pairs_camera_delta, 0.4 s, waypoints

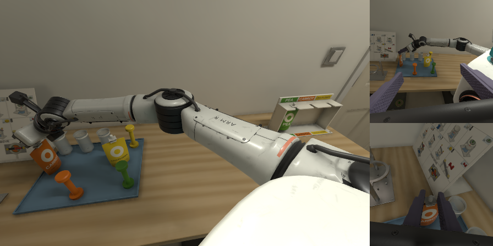R -521 57 516, -79 33 52, 28 -56 78, 27. L -253 164 -147, 1 -28 96, 97 -24 -8, 128. Base. Head -43 36. Camera 1371, 0 -81 -59

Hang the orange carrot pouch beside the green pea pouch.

R: position x=-7 y=-1 z=+2 rotation rx=+0.1 ry=-0.1 rz=+0.1 | L: position x=+0 y=+0 z=+0 rotation rx=+0.0 ry=+0.0 rz=+0.0 | base forward=+0 left=+0 turn_left=+0.0
